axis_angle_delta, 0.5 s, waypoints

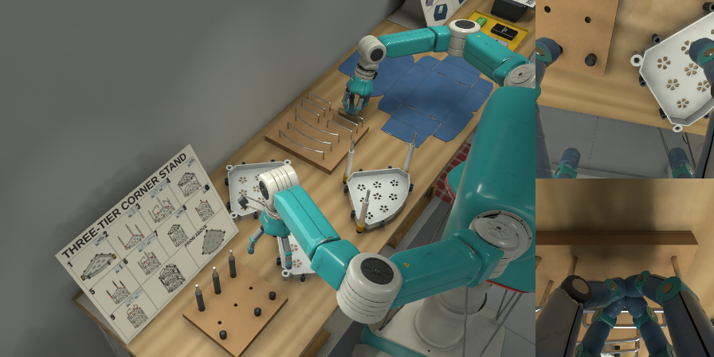R 498 -270 64, 6 30 -95, -56 80 22, 0, tips 0 -6 121, 7 0 122, 0 7 121, -7 0 122. L 475 357 193, -1 1 -100, 71 -70 -1, 120, tips 0 66 123, 67 0 123, 0 -67 123, -66 0 123. Camera 202 988 1268, 27 -57 -77, -90 -43 0

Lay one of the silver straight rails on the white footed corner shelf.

right position: 0.0 0.0 2.7; rotation: -0.86 0.52 0.02 0.8; thumb: 0.0 2.2 -1.8; index: -3.2 0.0 -3.0; middle: 0.0 -3.2 -3.0; ring: 3.2 0.0 -3.0
left position: 0.0 0.0 0.0; gripper: 12.0; thumb: 0.0 0.0 0.0; index: 0.0 0.0 0.0; middle: 0.0 0.0 0.0; ring: 0.0 0.0 0.0
